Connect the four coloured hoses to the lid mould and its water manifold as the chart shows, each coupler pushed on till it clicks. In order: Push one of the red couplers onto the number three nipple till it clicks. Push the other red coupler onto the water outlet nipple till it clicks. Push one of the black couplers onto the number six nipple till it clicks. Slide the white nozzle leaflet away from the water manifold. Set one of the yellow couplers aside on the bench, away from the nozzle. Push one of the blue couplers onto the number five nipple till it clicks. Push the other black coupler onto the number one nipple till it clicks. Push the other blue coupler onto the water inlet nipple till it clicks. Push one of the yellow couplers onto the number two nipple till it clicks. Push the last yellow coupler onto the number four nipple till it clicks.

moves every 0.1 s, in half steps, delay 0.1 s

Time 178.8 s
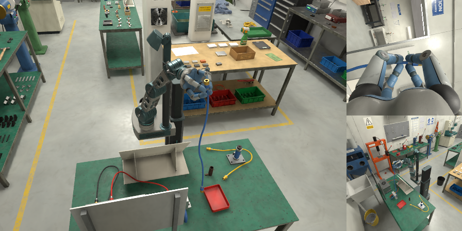C541 R535629436545488411424443469014t500484655i517500656m500517656r484500655e480692530

hold
hold
hold
hold
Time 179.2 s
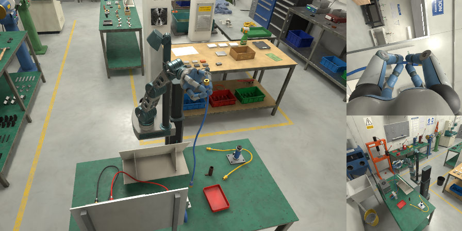C541 R535629436545488411424443469014t500484655i517500656m500517656r484500655e480692530

hold
hold
hold
hold
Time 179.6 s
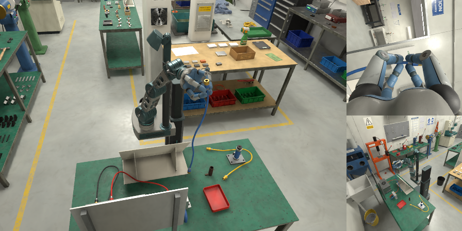C541 R535629436545488411424443469014t500484655i517500656m500517656r484500655e480692530

hold
hold
hold
hold
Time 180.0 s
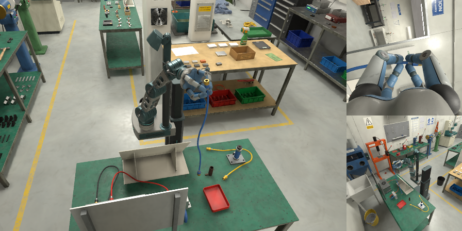C541 R535629436545488411424443469014t500484655i517500656m500517656r484500655e480692530

hold
hold
hold
hold
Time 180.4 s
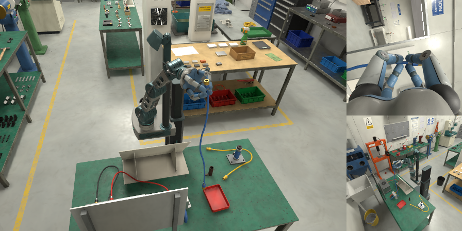C541 R535629436545488411424443469014t500484655i517500656m500517656r484500655e480692530

hold
hold
hold
hold
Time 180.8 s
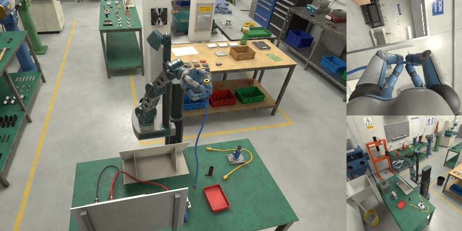C541 R535629436545488411424443469014t500484655i517500656m500517656r484500655e480692530

hold
hold
hold
hold
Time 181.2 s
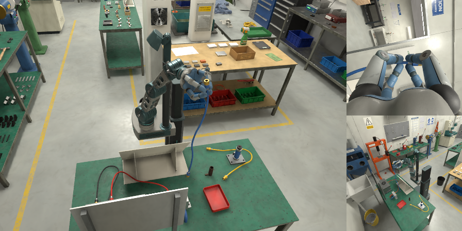C541 R535629436545488411424443469014t500484655i517500656m500517656r484500655e480692530

hold
hold
hold
hold
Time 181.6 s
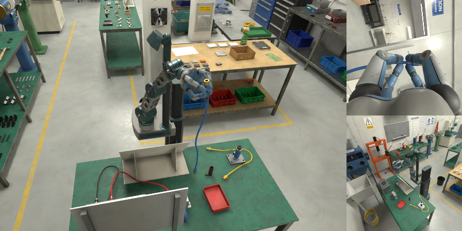C541 R535629436545488411424443469014t500484655i517500656m500517656r484500655e480692530

hold
hold
hold
hold
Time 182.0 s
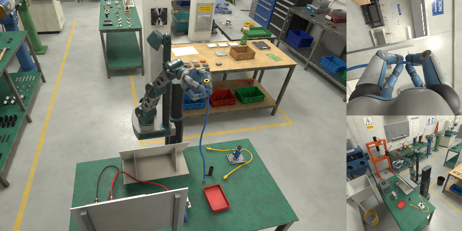C541 R535629436545488411424443469014t500484655i517500656m500517656r484500655e480692530

hold
hold
hold
hold
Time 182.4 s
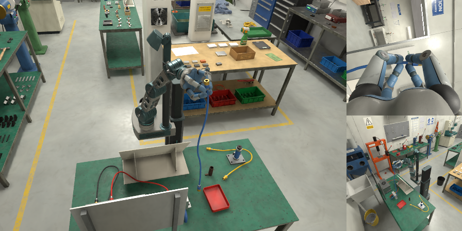C541 R535629436545488411424443469014t500484655i517500656m500517656r484500655e480692530

hold
hold
hold
hold
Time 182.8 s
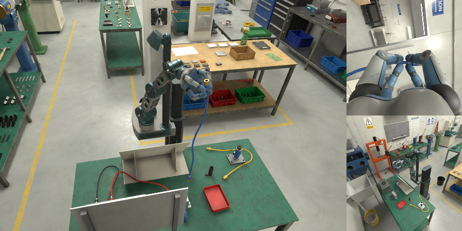C541 R535629436545488411424443469014t500484655i517500656m500517656r484500655e480692530

hold
hold
hold
hold
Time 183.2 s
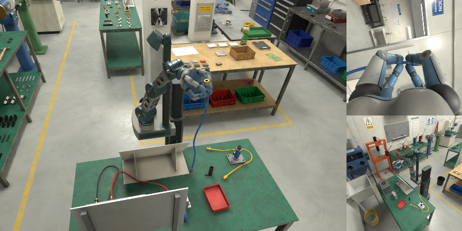C541 R535629436545488411424443469014t500484655i517500656m500517656r484500655e480692530

hold
hold
hold
hold
